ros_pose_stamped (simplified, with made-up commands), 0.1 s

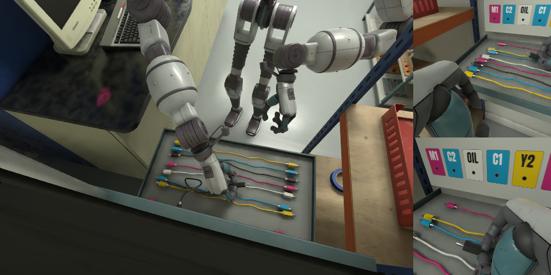R 768 226 820, -24 50 -83, 91 42 -1, 0, tips 25 45 133, 28 68 134, 9 56 79. L 495 239 844, 38 -26 -89, -57 -82 -1, 17, tips 24 -32 133, 25 -84 135, 9 -55 93. Base. Camera 947 270 1539, -38 -28 -88, -48 88 -7
right_pose: {position: {x: 0.7677, y: 0.2259, z: 0.8198}, orientation: {x: -0.518, y: -0.805, z: -0.154, w: 0.245}}
right_gripper: {position: 0.0000}
right_thumb: {thumb_x: 0.0250, thumb_y: 0.0451, thumb_z: 0.1329}
right_index: {index_x: 0.0277, index_y: 0.0680, index_z: 0.1341}
right_middle: {middle_x: 0.0088, middle_y: 0.0559, middle_z: 0.0786}
left_pose: {position: {x: 0.4945, y: 0.2394, z: 0.8437}, orientation: {x: 0.927, y: -0.291, z: 0.226, w: 0.067}}
left_gripper: {position: 0.0171}
left_thumb: {thumb_x: 0.0244, thumb_y: -0.0318, thumb_z: 0.1330}
left_index: {index_x: 0.0254, index_y: -0.0840, index_z: 0.1352}
left_middle: {middle_x: 0.0087, middle_y: -0.0545, middle_z: 0.0932}
base: {forward: 0.0000, left: 0.0000, turn_left: 0.000}

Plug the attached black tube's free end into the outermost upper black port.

right_pose: {position: {x: 0.7669, y: 0.2257, z: 0.8248}, orientation: {x: -0.522, y: -0.803, z: -0.155, w: 0.245}}
right_thumb: {thumb_x: 0.0262, thumb_y: 0.0568, thumb_z: 0.1267}
right_index: {index_x: 0.0292, index_y: 0.0592, index_z: 0.1292}
right_middle: {middle_x: 0.0089, middle_y: 0.0559, middle_z: 0.0785}
left_pose: {position: {x: 0.4943, y: 0.2394, z: 0.8433}, orientation: {x: 0.927, y: -0.291, z: 0.226, w: 0.067}}
left_thumb: {thumb_x: 0.0245, thumb_y: -0.0320, thumb_z: 0.1329}
left_index: {index_x: 0.0254, index_y: -0.0839, index_z: 0.1353}
left_middle: {middle_x: 0.0087, middle_y: -0.0546, middle_z: 0.0934}
base: {forward: 0.0001, left: -0.0001, turn_left: 0.000}
